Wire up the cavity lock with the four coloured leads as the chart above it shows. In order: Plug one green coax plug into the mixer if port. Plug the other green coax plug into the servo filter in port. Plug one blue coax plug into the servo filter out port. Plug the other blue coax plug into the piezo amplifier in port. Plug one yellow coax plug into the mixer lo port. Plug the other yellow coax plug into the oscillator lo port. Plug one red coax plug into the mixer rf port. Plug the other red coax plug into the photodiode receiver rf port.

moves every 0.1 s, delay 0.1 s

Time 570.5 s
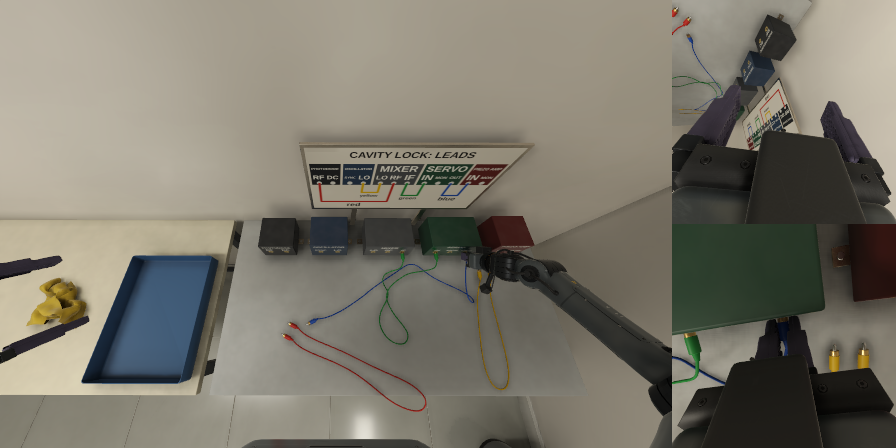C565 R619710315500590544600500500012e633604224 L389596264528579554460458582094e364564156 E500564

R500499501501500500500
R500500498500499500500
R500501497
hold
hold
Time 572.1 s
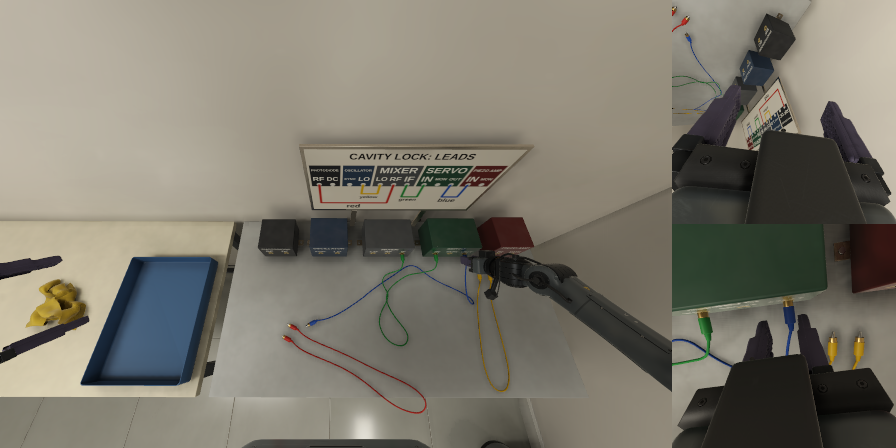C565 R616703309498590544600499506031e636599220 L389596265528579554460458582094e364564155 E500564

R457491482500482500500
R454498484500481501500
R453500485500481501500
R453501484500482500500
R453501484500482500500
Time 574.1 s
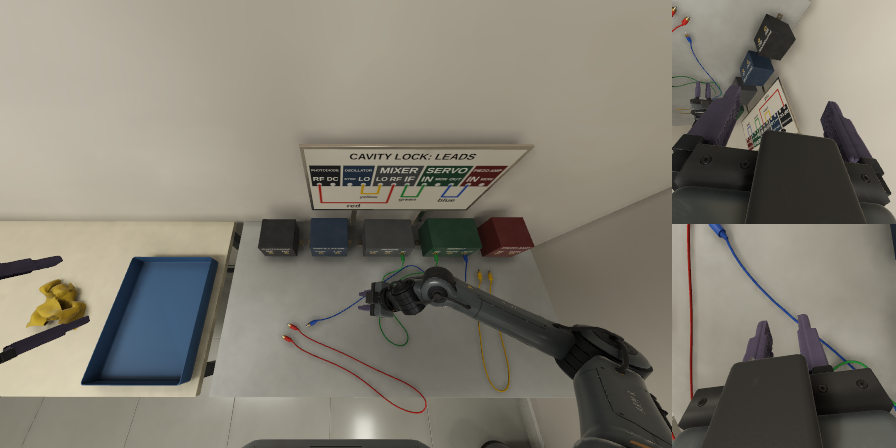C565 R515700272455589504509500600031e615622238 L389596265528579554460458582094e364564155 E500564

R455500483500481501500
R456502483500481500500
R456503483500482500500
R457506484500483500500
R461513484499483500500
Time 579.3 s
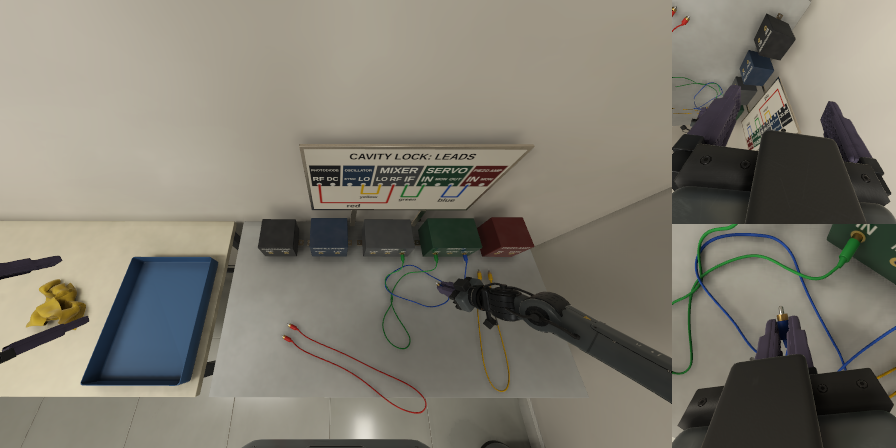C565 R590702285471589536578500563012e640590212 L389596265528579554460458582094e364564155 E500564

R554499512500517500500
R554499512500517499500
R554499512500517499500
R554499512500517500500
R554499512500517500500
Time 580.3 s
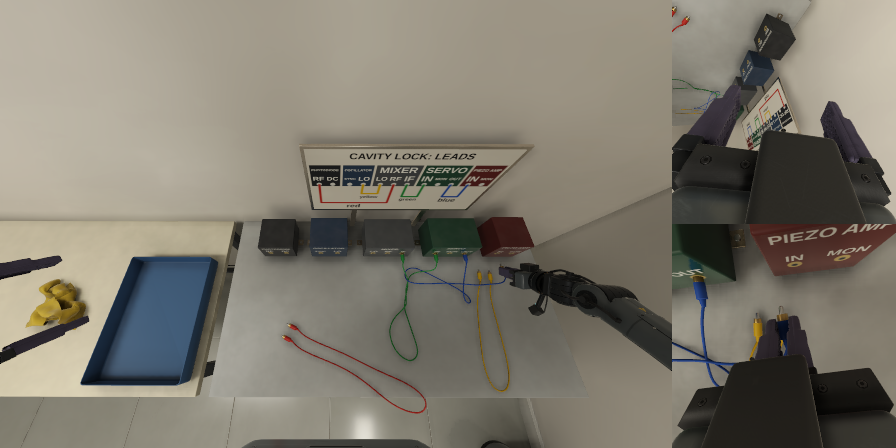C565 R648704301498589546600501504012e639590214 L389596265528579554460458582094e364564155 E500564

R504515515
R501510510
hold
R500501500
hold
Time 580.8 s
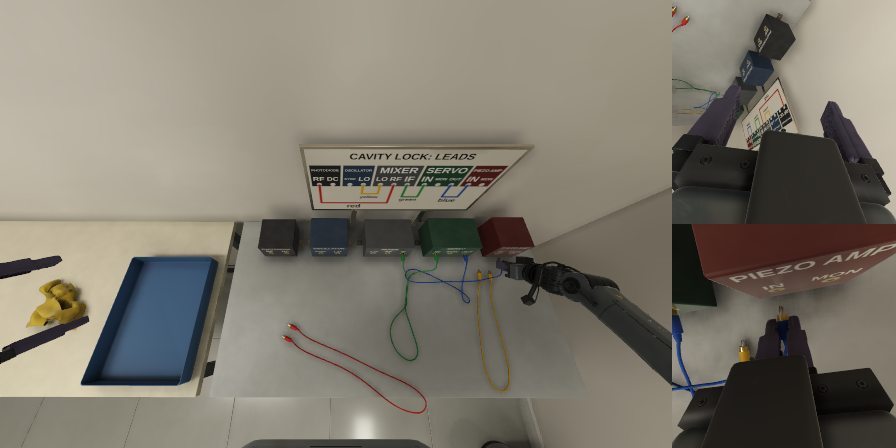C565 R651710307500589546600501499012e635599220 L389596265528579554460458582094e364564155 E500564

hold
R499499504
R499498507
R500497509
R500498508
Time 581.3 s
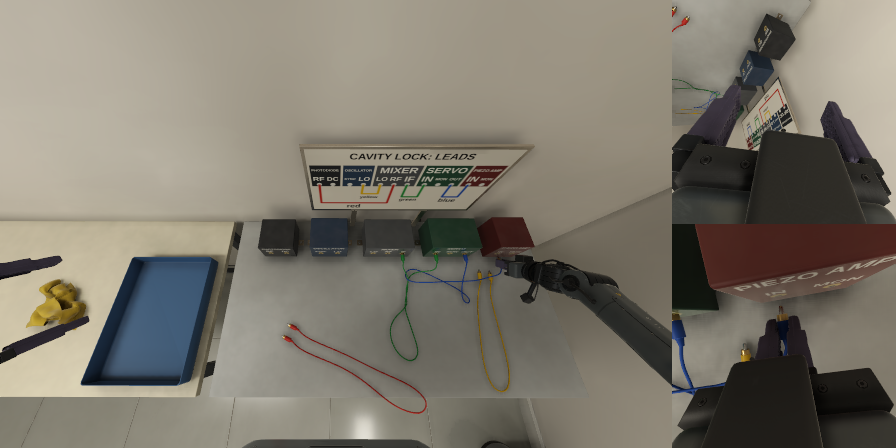C565 R651710309500589546600501499012e635600221 L389596265528579554460458582094e364564155 E500564

R500499507
R500500506
R500499506
R500498508501500499500
R500497512502500499500
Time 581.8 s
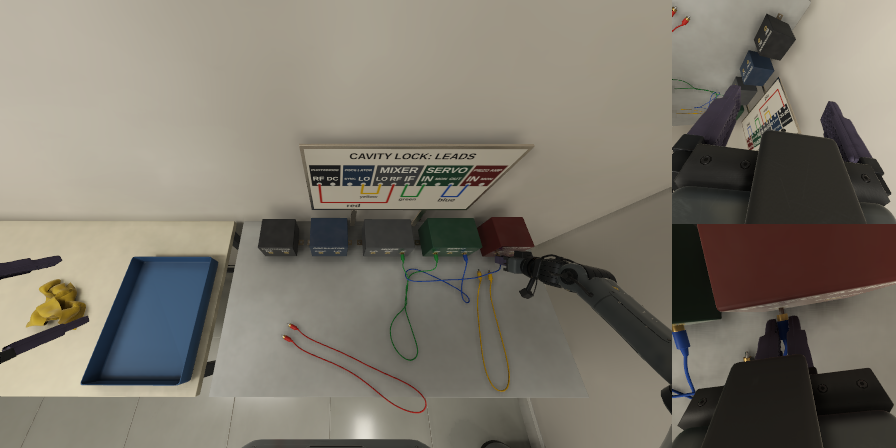C565 R651710312500589546600500500012e634601223 L389596264528579554460458582094e364564155 E500564

R500496515503500500500
R500495517
R500494519504500500500
R500493520505500500500
R500493522506500500500
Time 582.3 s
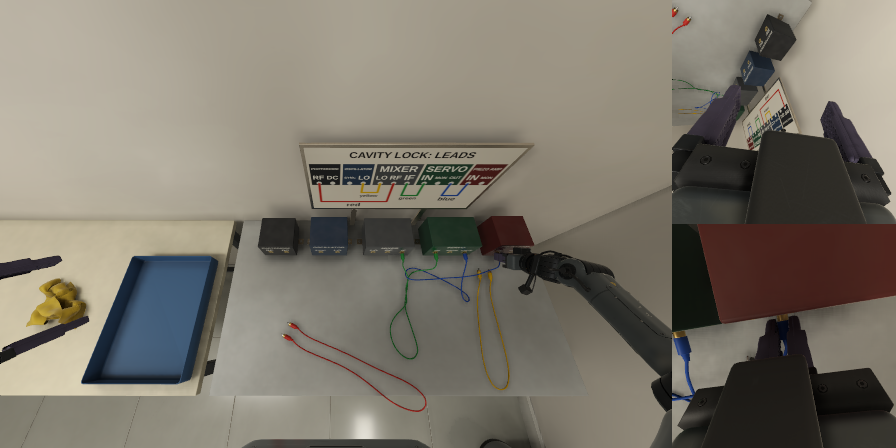C565 R651709315500589546600500500012e633602226 L389596264528579554460458582094e364564156 E500564

R500492522
R500493521
R500494518505500500500
R500495514504500500500
R500497510503500500500
R500498506502500500500
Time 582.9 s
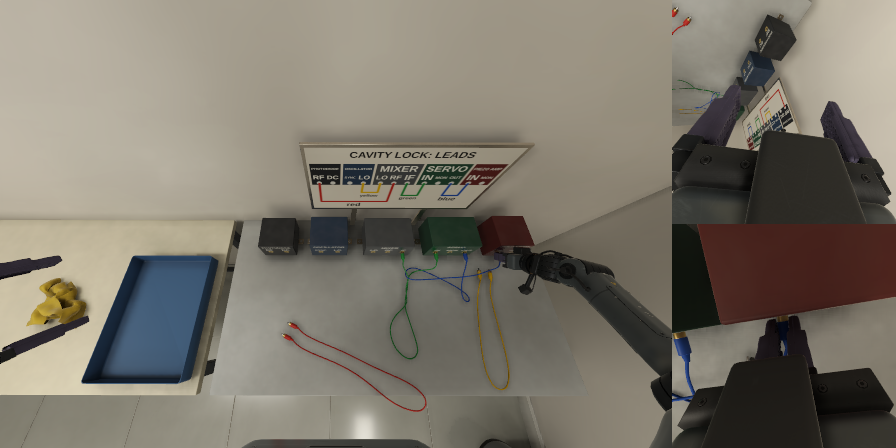C565 R651709314500589546600500500012e633602225 L389596264528579554460458582094e364564156 E500564

R500500502501500500500
R500501498500500500500
hold
R500501498
hold
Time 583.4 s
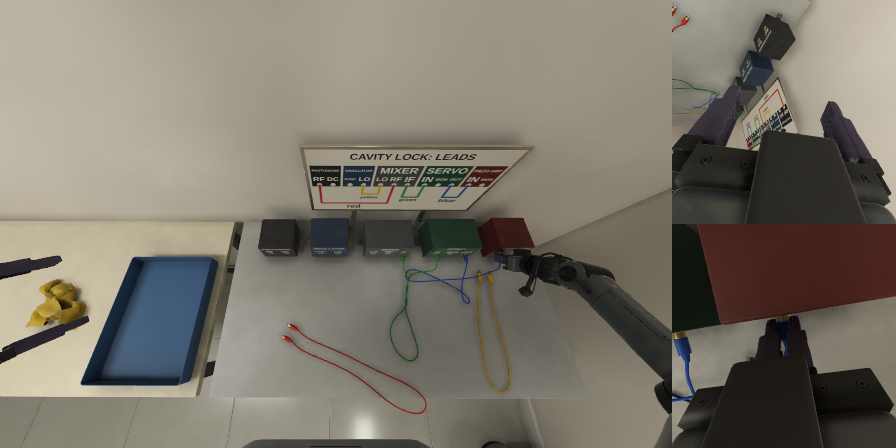C564 R651710314500589546600500499012e633602224 L389596265528579554460458582094e364564155 E500564

hold
R500501497499500500520
hold
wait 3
R500500500
R500495499
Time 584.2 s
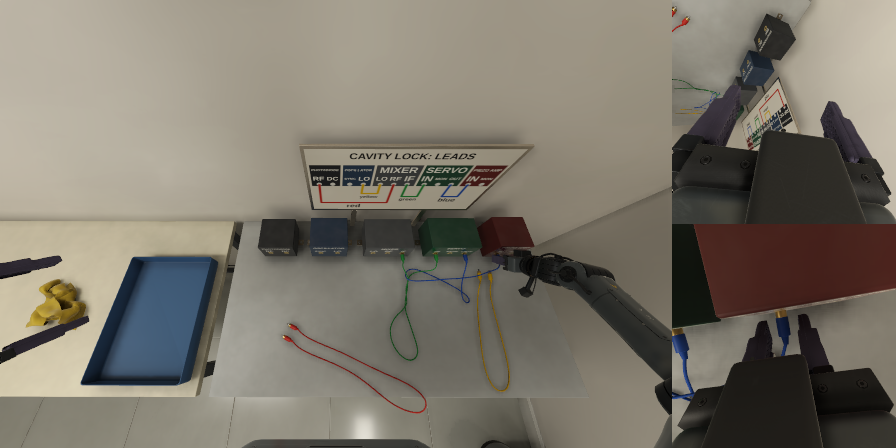C565 R651710313500589545600500499032e633602224 L389596265528579554460458582094e364564155 E500564

R499486494
R498479484500501500500
R493476473500504500500
R488487466500506500500
R485508466501506500500
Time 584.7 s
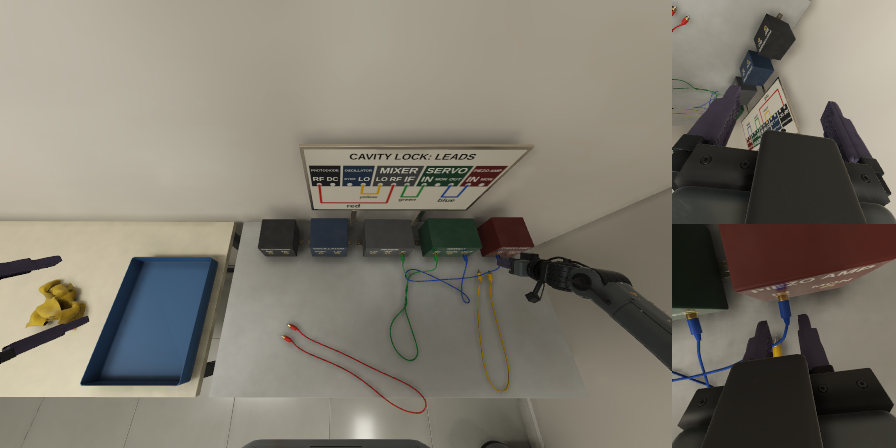C565 R649702306502589545600500496032e638592216 L389596265528579554460458582094e364564155 E500564

R486521472501505500500
R491521482
R497514492
R500506497
hold
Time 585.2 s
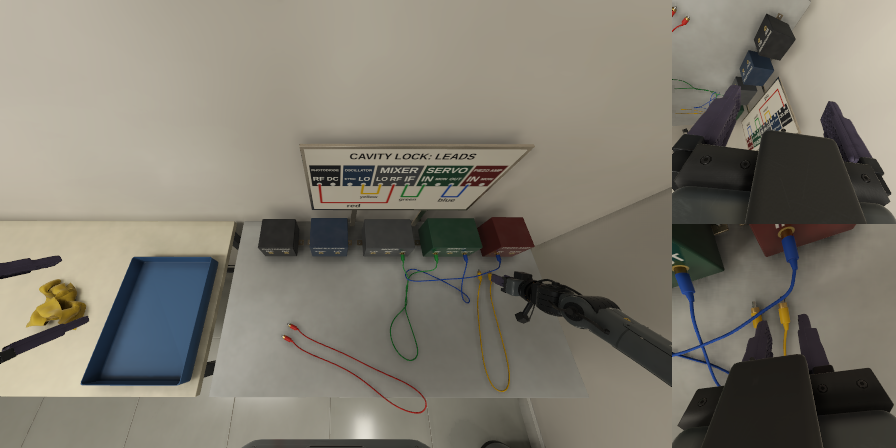C565 R644709294505589546599500489032e640590212 L389596265528579554460458582094e364564155 E500564

R500500500
hold
R500504502
R500511505500501500500
R499516507
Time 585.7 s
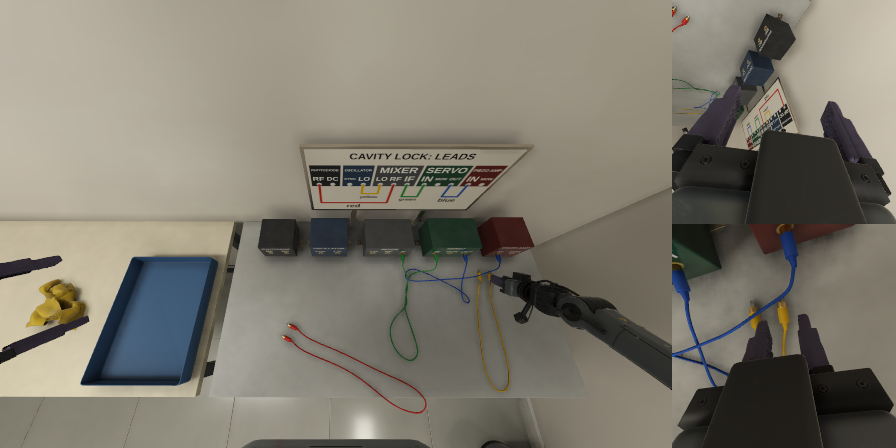C565 R644710294505589546599500489032e639591212 L389596265528579554460458582094e364564155 E500564

R499518507
R501516507e494514509
R501512506
R501507505
R500504501500500501500
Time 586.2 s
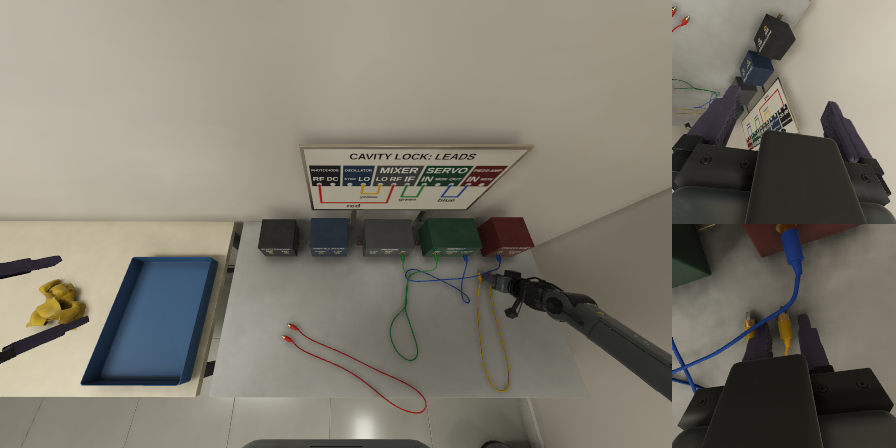C565 R644719298505589546599500489032e636599216 L389596265528579554460458582094e364564155 E500564

R500501500
hold
hold
R500500500500500500468
hold
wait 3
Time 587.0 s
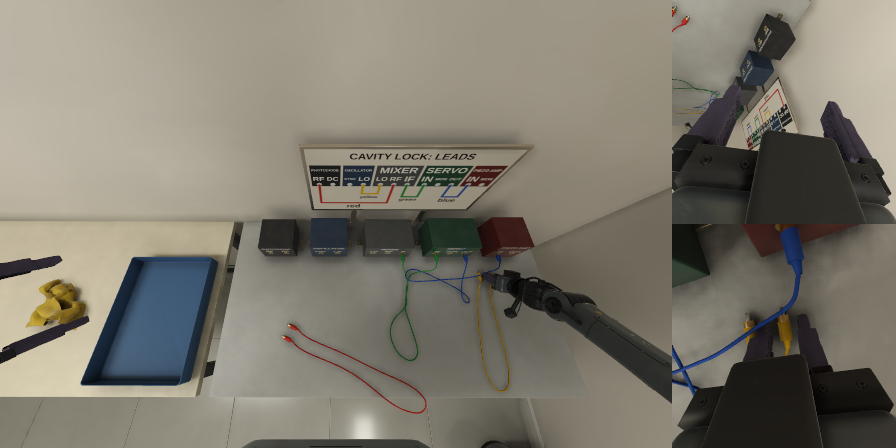C565 R644719298504589546599501489024e636600216 L389596265528579554460458582094e364564155 E500564

hold
hold
hold
R499498495
R498493485
R495481481
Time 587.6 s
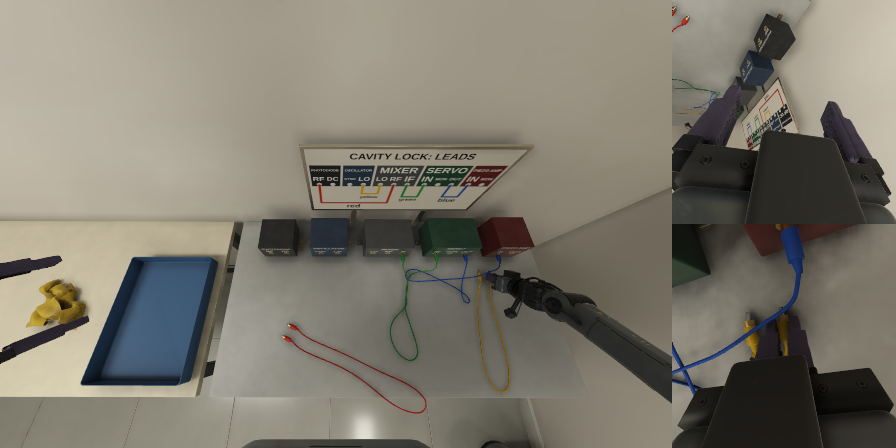C565 R644719297504589546599501489012e636600216 L389596265528579554460458582094e364564155 E500564

R490466484
R479462491500499500500
R464471499
R451483504500499500500
R447493505500498500500
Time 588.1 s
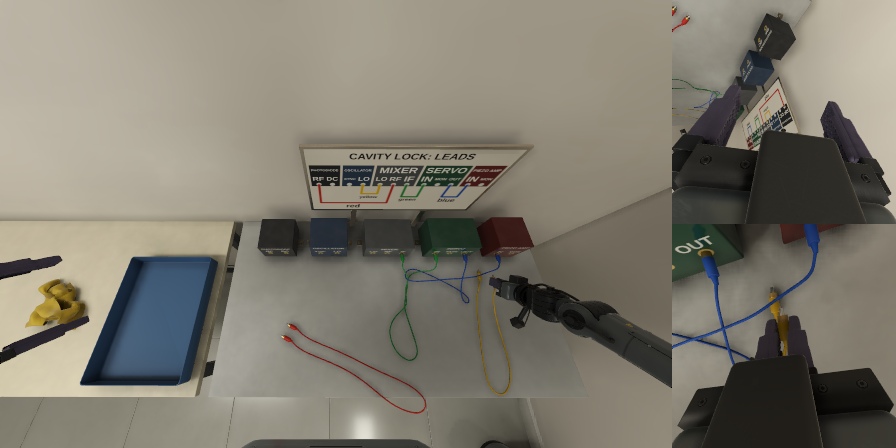C565 R634704290505589546599500489012e641584210 L389596265528579554460458582094e364564155 E500564

R447498505500498500500
R446499505500498500500
R446499506
R446499506500499500500
R447499505500498500500
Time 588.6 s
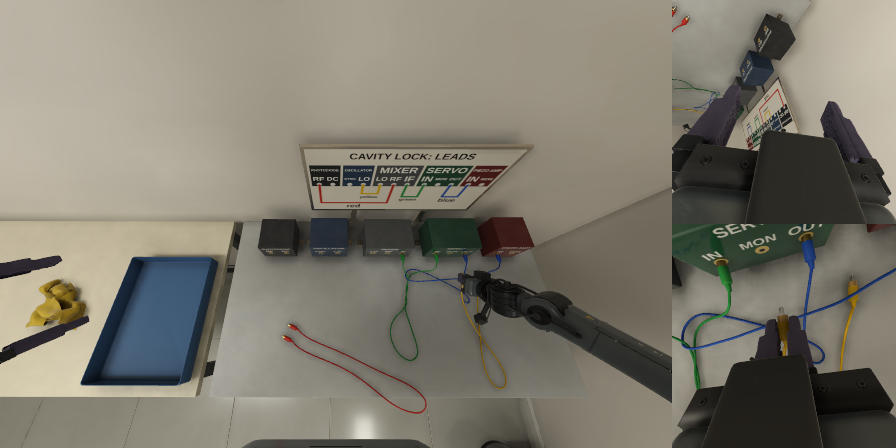C565 R604701293503589546600500492012e639592213 L389596265528579554460458582094e364564155 E500564

R447499505
R446499505500499500500e486528516
R446499505500498500500
R447499505
R447499505500499501500
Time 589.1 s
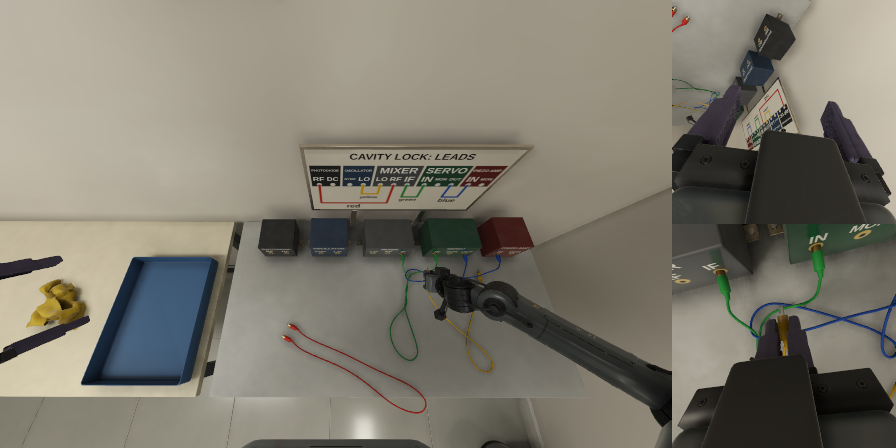C565 R574701296502589546600500495012e632608220 L389596265528579554460458582094e364564155 E500564

R446498506500498500500
R447499505
R448501507500499500500e466530521
R449504510500499500500e464527523
R458510514500498500500e467520521
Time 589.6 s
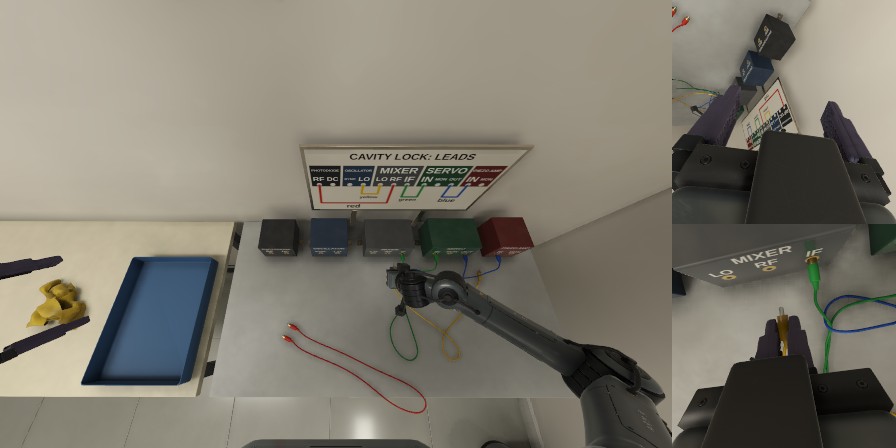C565 R545700299501589546600500498012e616626231 L389596265528579554460458582094e364564155 E500564

R473517517
R488518518
R497515515
R500510509
R500504504
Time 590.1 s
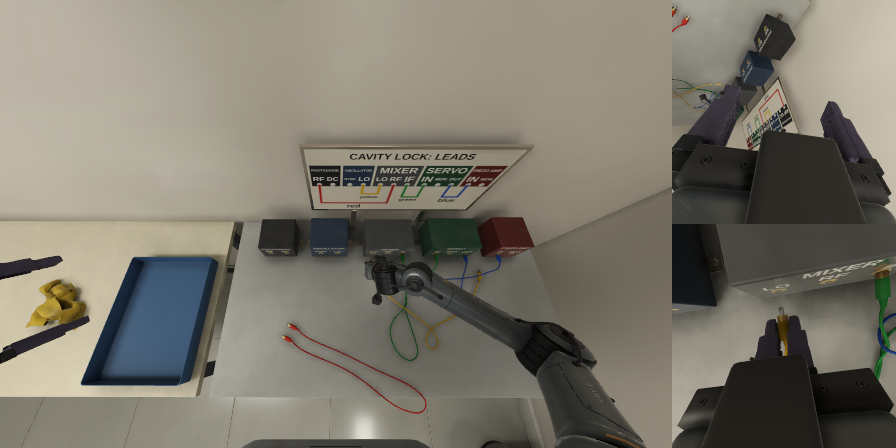C565 R531708308500589546600500500012e603632239 L389596265528579554460458582094e364564155 E500564

hold
hold
hold
R501501501
R501501503
R500501505
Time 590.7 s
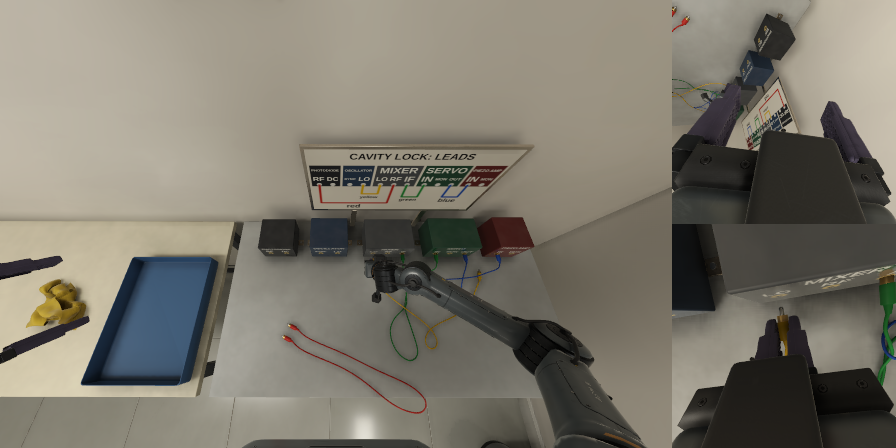C565 R532709309500589546600500500012e603632240 L389596265528579554460458582094e364564155 E500564

R499500505
R500500505
R501500505
R501499506
R500498507
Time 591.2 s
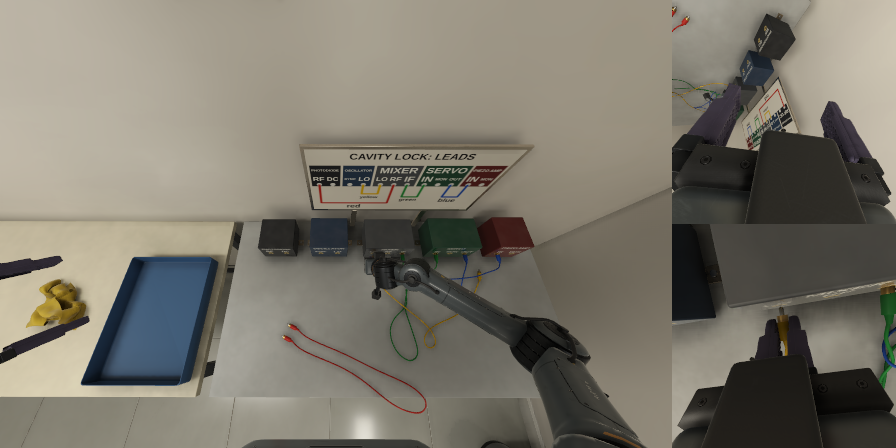C565 R532710312500589546600500500012e602632241 L389596265528579554460458582094e364564155 E500564

R501498510501501500500
R501497512502502501500
R502496514
R502496516503501500500
R502495517504501500500
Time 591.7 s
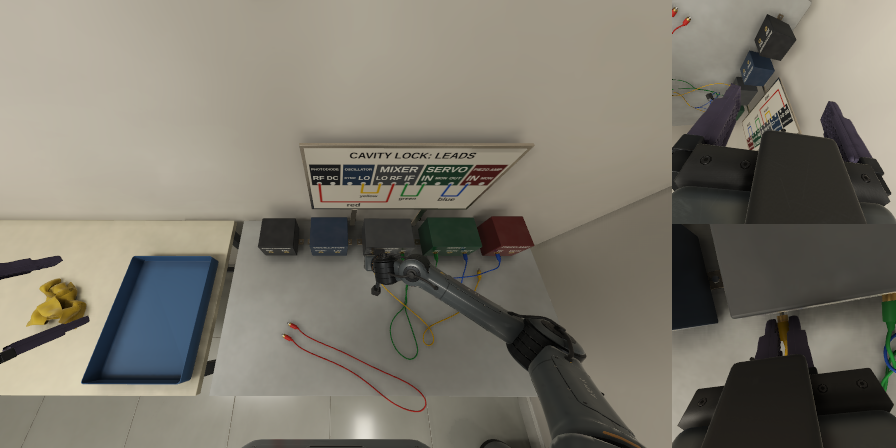C565 R531709314499589546600501499012e601633242 L389596264528579554460458582094e365564156 E500564

R503495517
hold
hold
R502495514
R502496510503501500500e502496504
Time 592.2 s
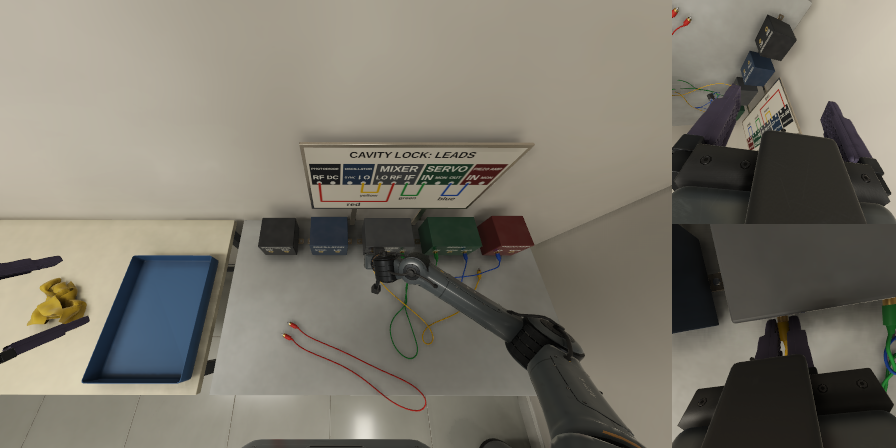C565 R531709315499589546600501499012e600632243 L389596264528579554460458582094e365564156 E500564

R502498507502500500500
R501499503501500499500
R501500500501500499500
R500501497500499500500
R500501496
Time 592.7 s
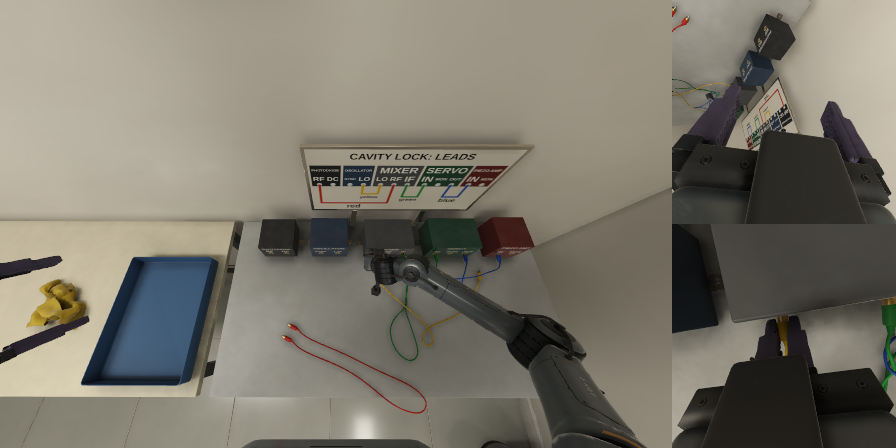C565 R531710314500589546600501500012e601632242 L389596265528579554460458582094e364564155 E500564

hold
hold
R500500499500500500500
hold
hold
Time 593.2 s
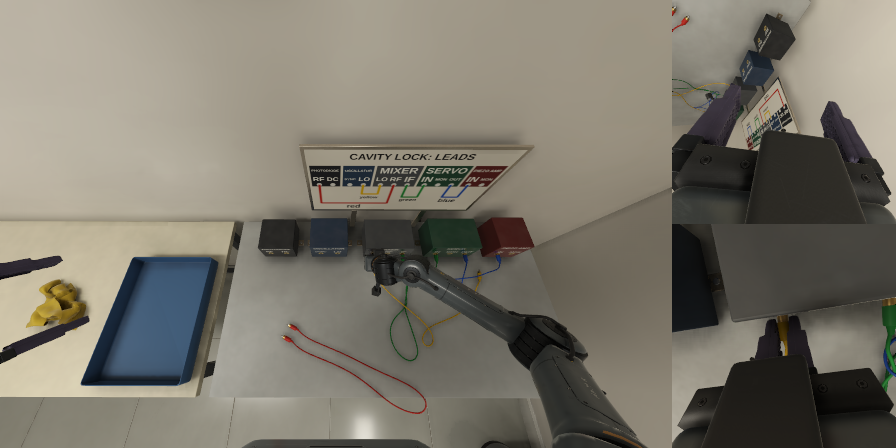C565 R531710314499589546600501500012e601632242 L389596265528579554460458582094e364564155 E500564

hold
R500500500
hold
hold
hold
R500500500500500500519
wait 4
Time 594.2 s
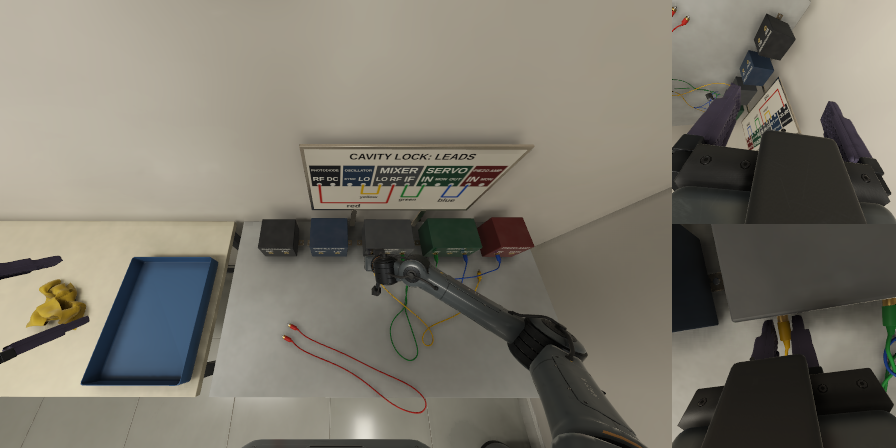C565 R531710315499589546600501500026e601632242 L389596265528579554460458582094e364564155 E500564

hold
R500498498
R501490493499500499500
R506482487499501499500
R519477484500502500500
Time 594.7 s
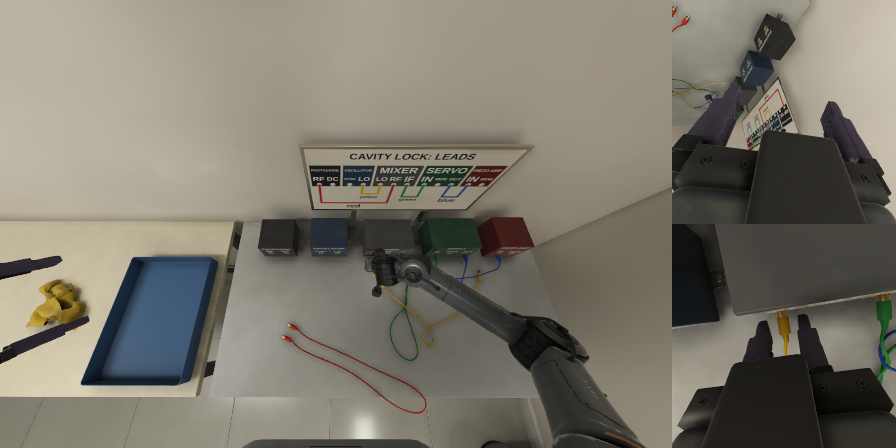C565 R532706312500589546600500500031e601632241 L389596265528579554460458582094e364564155 E500564

R534478484500502500500
R545487486500503500500e532482481
R549496489500504500500e534476482
R551500491500503500500
R551501491500503500500
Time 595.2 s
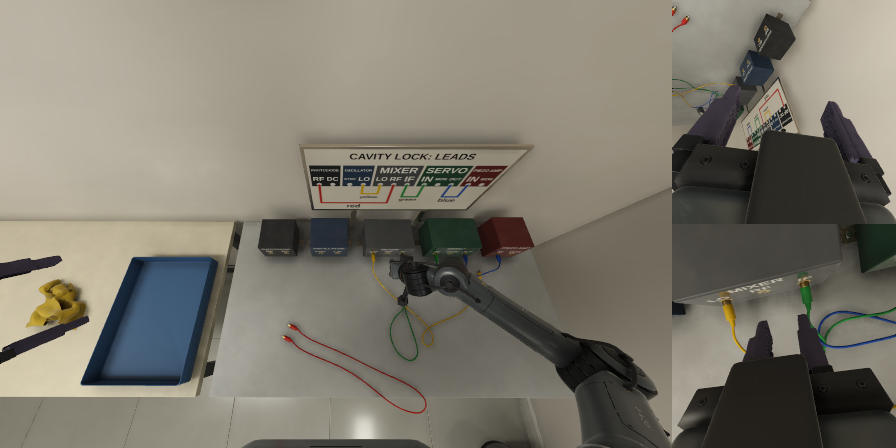C565 R553699305502589546600500494031e616625231 L389596265528579554460458582094e364564155 E500564

R552502491500503500500
R551501492500504500500
R551501492500504500500
R552501491500503500500
R552501491500503500500
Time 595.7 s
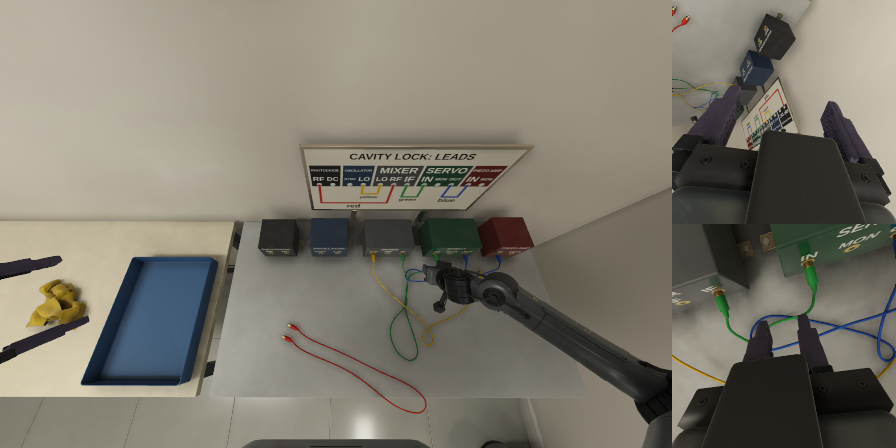C565 R582700300505589545599500488031e631609220 L389596265528579554460458582094e364564155 E500564

R552501491500503500500
R551502491500504500500
R552502491500504500500
R552503492500503500500
R550505492501503500500
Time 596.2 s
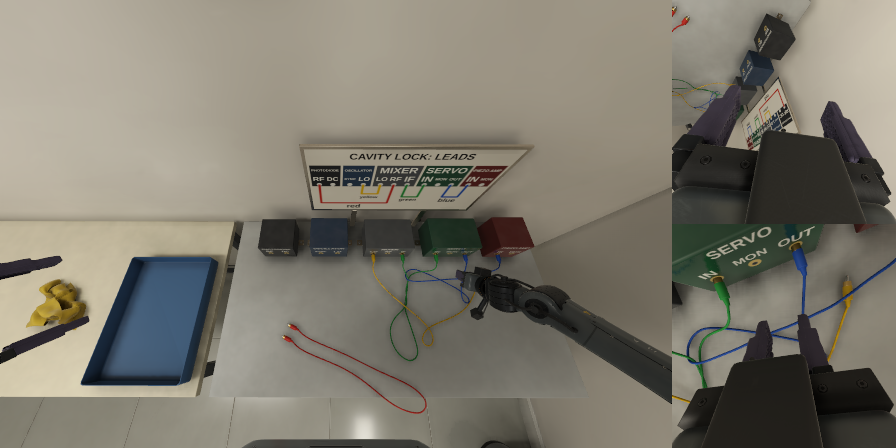C565 R611701295508589545598500481031e639593212 L389596265528579554460458582094e364564155 E500564

R546511491501504500500
R539517492500503500500
R526519495
R514516497500501499500
R505509498
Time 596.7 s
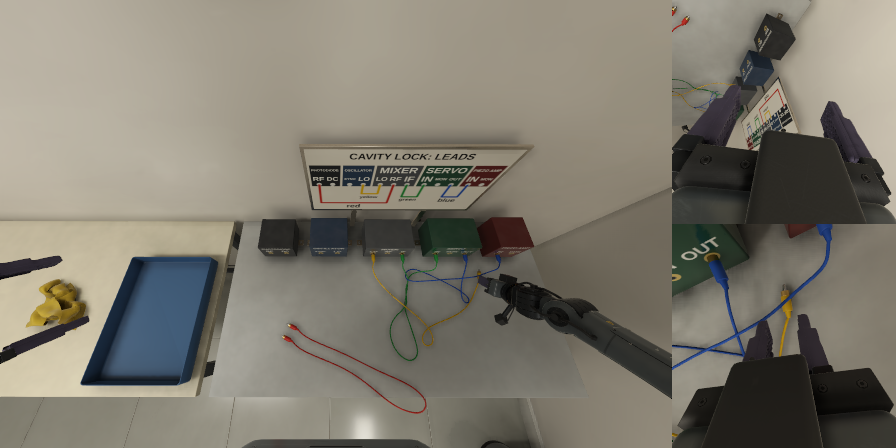C565 R632708291510589545597501477031e640590210 L389596265528579554460458582094e364564155 E500564

hold
R501500500
hold
R500502501
R500509506e497509505
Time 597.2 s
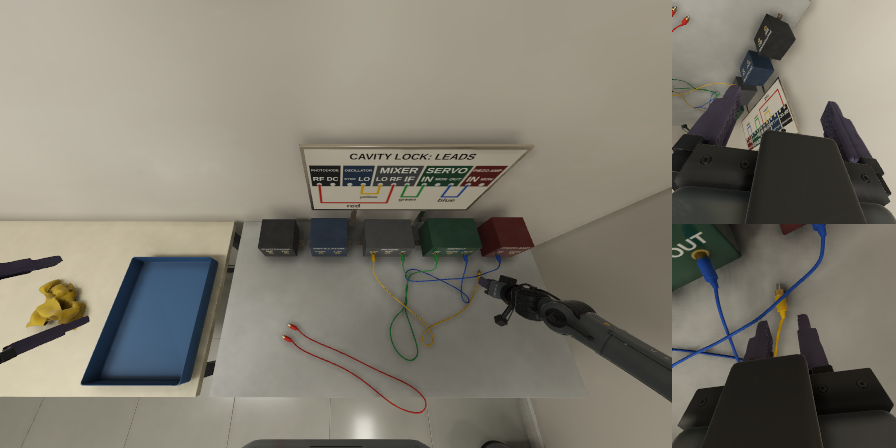C565 R633710291511589545597500476031e639591210 L389596265528579554460458582094e364564155 E500564

R500516511
R501517514
R503515514
R504512512
R502508509500500501500
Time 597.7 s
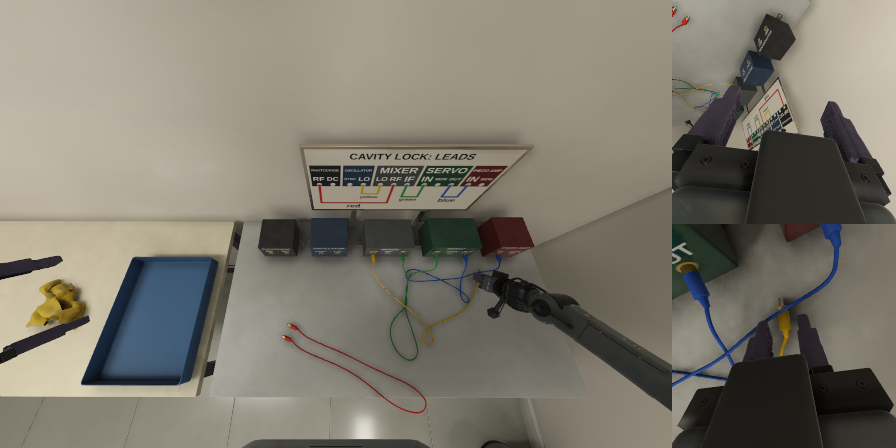C565 R634718297511589545597500476031e636600213 L389596265528579554460458582094e364564155 E500564

R501504505
R501501502
hold
hold
hold
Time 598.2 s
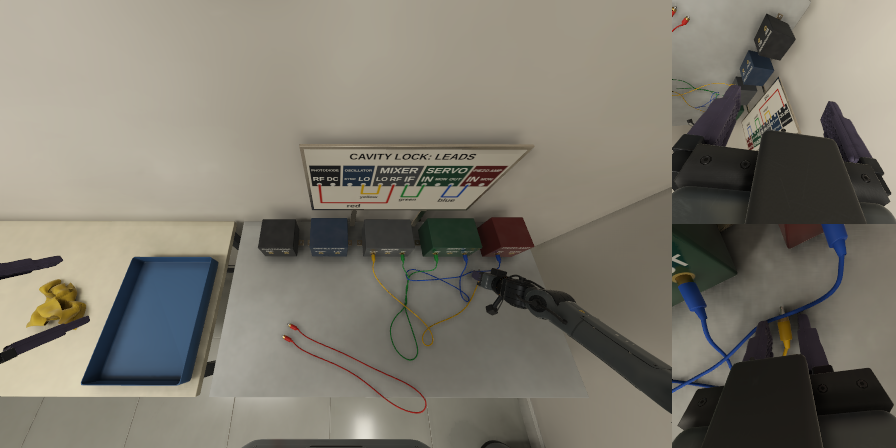C565 R634719299510589545597501476031e635603215 L389596265528579554460458582094e364564155 E500564

R500500500500500500468
hold
hold
hold
hold
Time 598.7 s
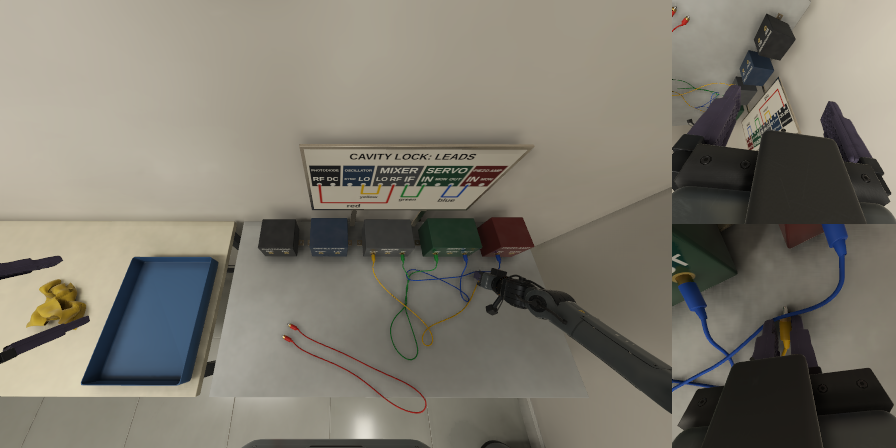C565 R634719299510589545597501476013e635603215 L389596265528579554460458582094e364564155 E500564

hold
R499499495
R496496485
R494488477
R490476472
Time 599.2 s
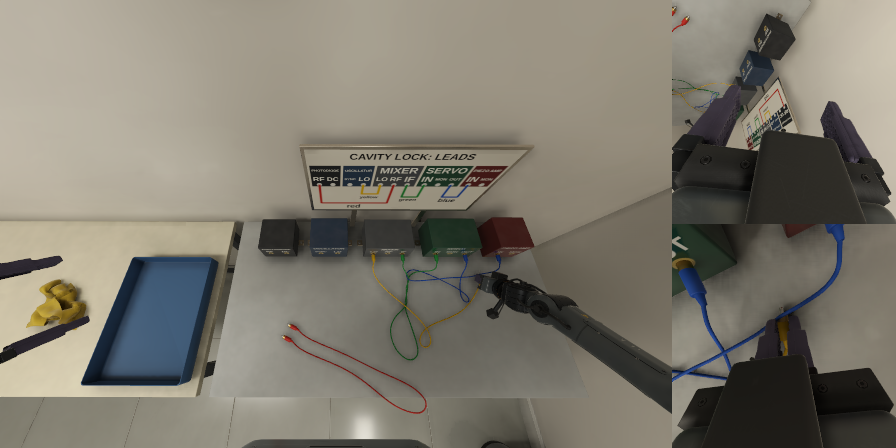C565 R633718295510589545597501476012e636601213 L389596265528579554460458582094e364564155 E500564

R481468477500499500500
R467468488500498500500
R457474500500498500500
R452485506500497500500
R448495507500497500500
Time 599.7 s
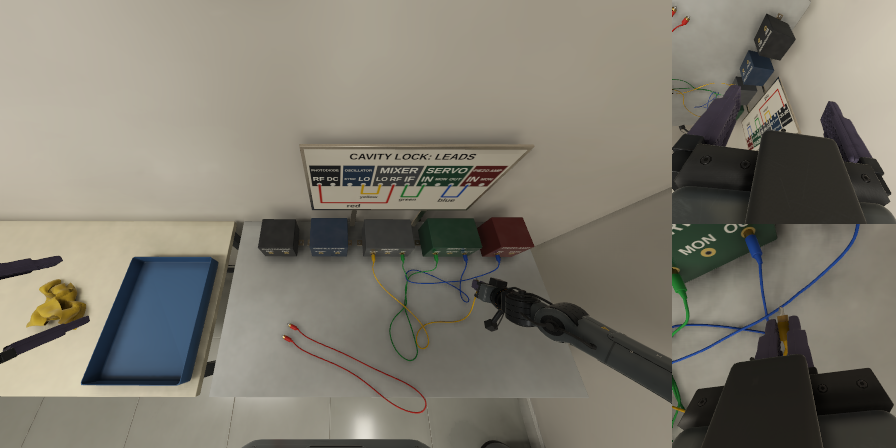C565 R617702288510588546598500479012e641587209 L389596265528579554460458582094e364564155 E500564

R445499506500497500500
R445499506500497500500
R446499505500497500500e489529511
R446499505500497501500e487530512
R446499506500498501500e483533514
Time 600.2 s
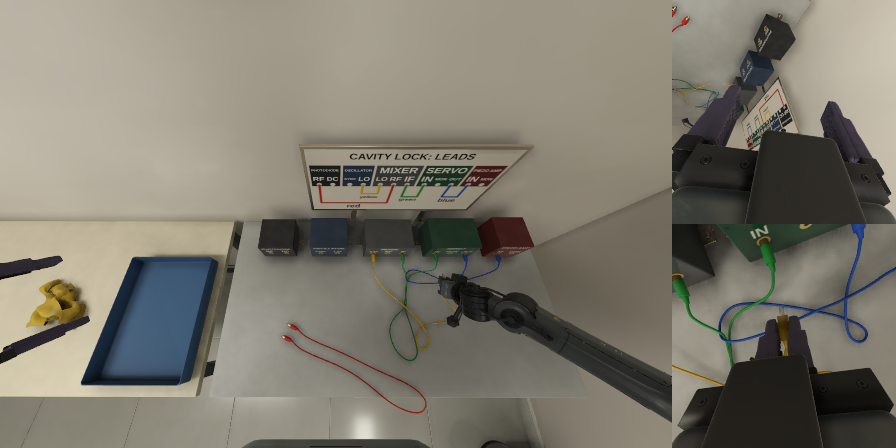C565 R587701291507588546599500484012e636600213 L389596265528579554460458582094e364564155 E500564

R446500505500498500500
R446499506500497500500
R446499505500497500500
R446499506500497500500
R446500505500497500500e466532518
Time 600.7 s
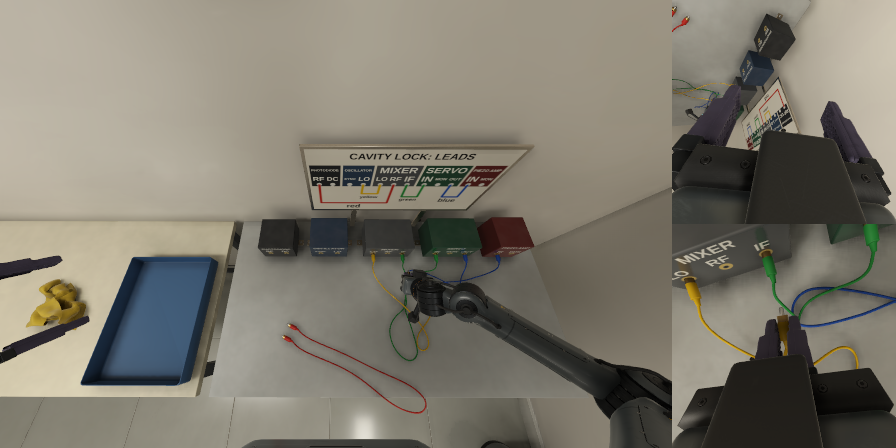C565 R557701294504589546599501489012e624619221 L389596265528579554460458582094e364564155 E500564

R446499506500498500500e464530519
R446498506500498500500e461529518
R446499505499497500500e460526517
R446499505500497500500e459522517
R446499505500497500500e459517517
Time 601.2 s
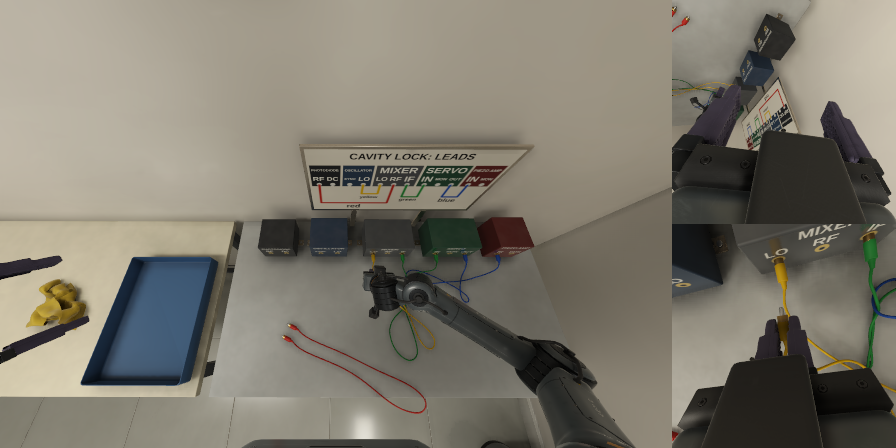C565 R526700297502589546600500495012e604636231 L389596265528579554460458582094e364564155 E500564

R447501506500497500500e458513519
R448504510500497501500e459507524
R457509514e464501525
R472515518500499500500e474496522
R486518518500499500500
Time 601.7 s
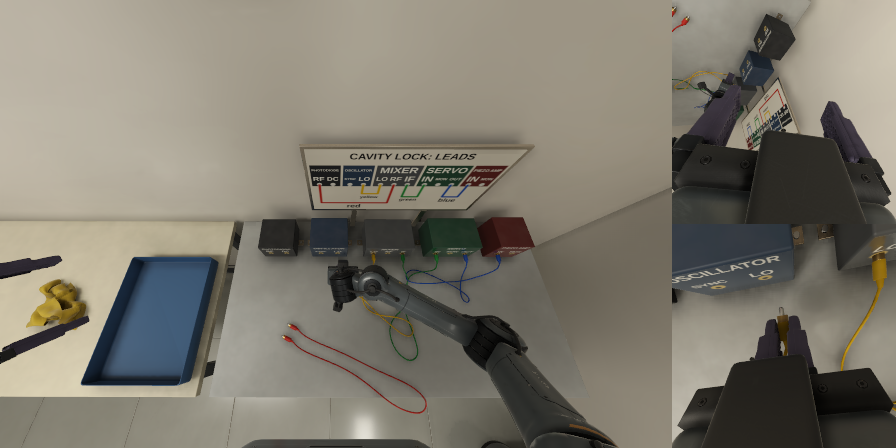C565 R500703303500589546600500499012e581642243 L389596265528579554460458582094e364564155 E500564

R495516515
R500511510
hold
R500501501
hold
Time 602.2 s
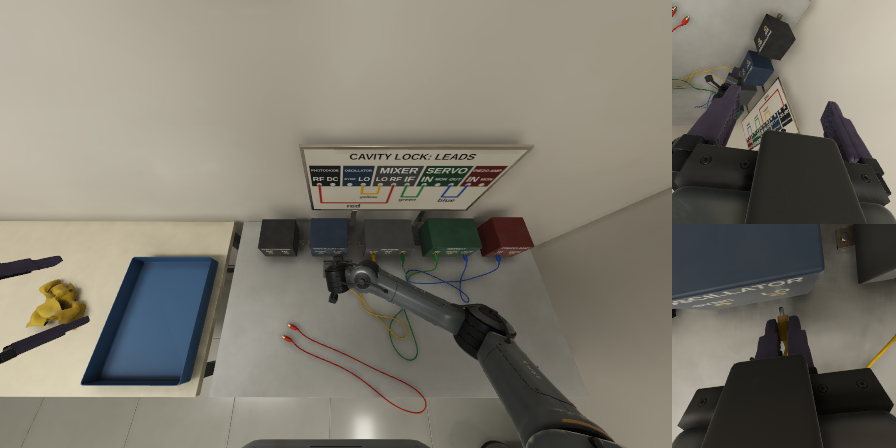C565 R497709309500589546600500500012e576640249 L389596265528579554460458582094e364564155 E500564

hold
R500500502
R500500505
R499500507
R500501507
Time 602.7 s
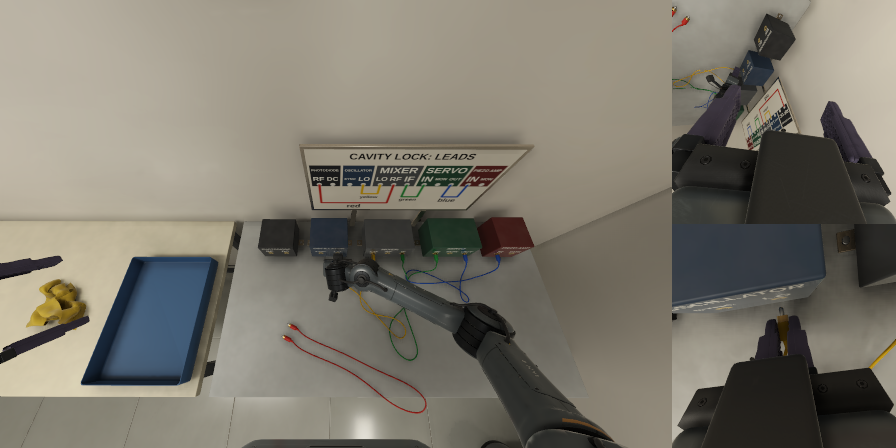C565 R497709310500589546600501500012e576640249 L389596265528579554460458582094e364564155 E500564

R501501506
R500500505
R500499505501500500500
R501499507
R501498510
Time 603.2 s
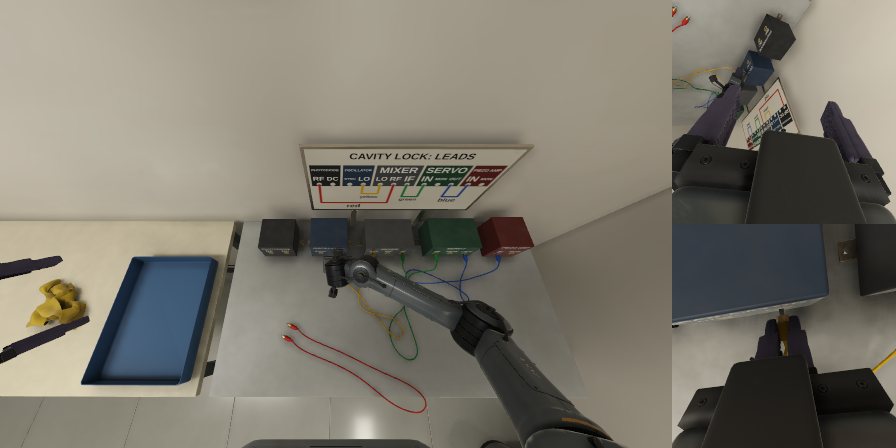C565 R497709313500589546600500500012e575639250 L389596264528579554460458582094e364564155 E500564

R501497512502501500500
R501497515
R501497517
R502496516503501500500
R502496518
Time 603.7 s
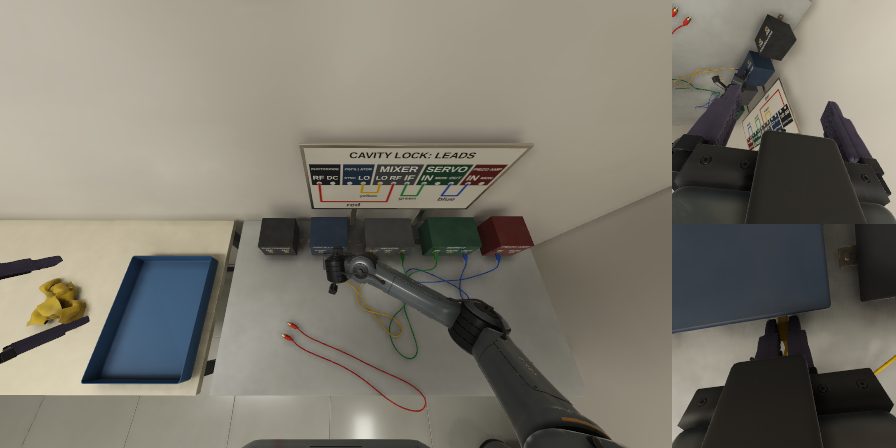C565 R497709315500589546600500500012e574639251 L389596264528579554460458582094e364564156 E500564

hold
hold
R502496515
R501497512502501501500
R501498508
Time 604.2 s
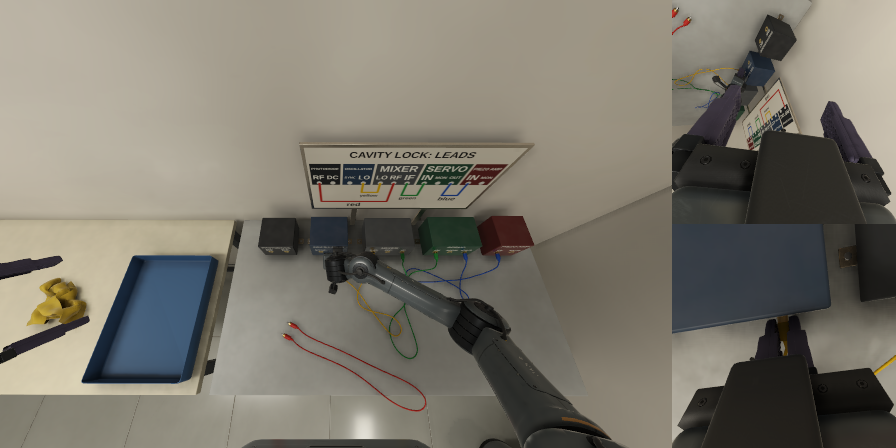C565 R497709315500589546600500500012e574639252 L389596264528579554460458582094e364564156 E500564

R501499505502500500500
R500500502501500500500
R500500499500500500500
R500500498
hold
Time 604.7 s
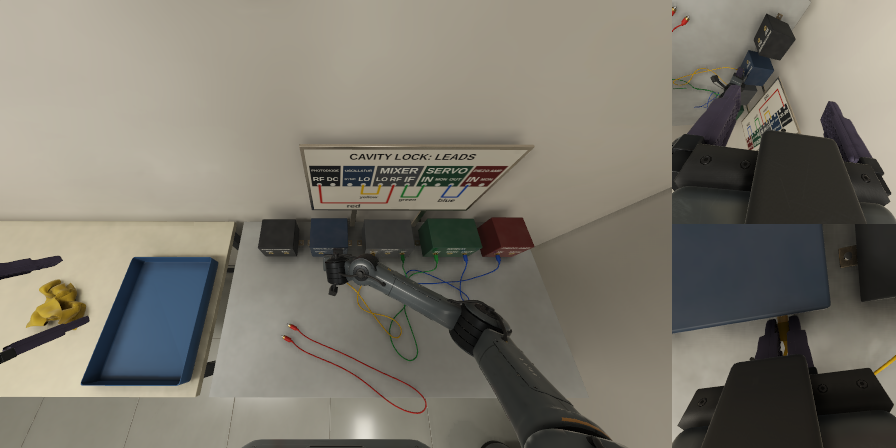C564 R497710315500589546600500500012e574639250 L389596265528579554460458582094e364564155 E500564

hold
R500500498499499499519
hold
R500500498500500500500
Re501498503
hold
